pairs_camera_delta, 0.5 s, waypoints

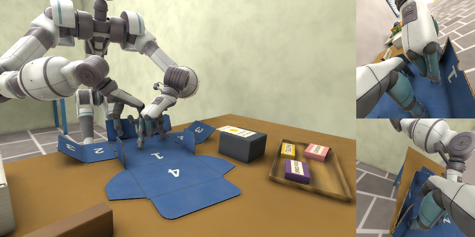R -179 44 773, 0 97 25, 91 -10 41, 39, tips 20 17 153, 21 99 155, 8 54 93. L -95 79 736, -4 97 23, 54 -17 82, 75, tips 21 8 153, 21 -119 156, 9 -56 80. Base. Camera 276, 4 -97 -24

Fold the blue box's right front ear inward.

R: position x=+0 y=+2 z=+5 rotation rx=+0.2 ry=+0.1 rz=+0.0 grip=-1 thumb thumb_x=+2 thumb_y=+1 thumb_z=+0 index index_x=+0 index_y=+0 index_z=-1 middle middle_x=+0 middle_y=+0 middle_z=+0 | L: position x=+0 y=+11 z=+3 rotation rx=-0.7 ry=-0.1 rz=+0.6 grip=-15 thumb thumb_x=+1 thumb_y=-6 thumb_z=+2 index index_x=+0 index_y=+0 index_z=+0 middle middle_x=+0 middle_y=+1 middle_z=+3 | base forward=+0 left=+0 turn_left=+0.0
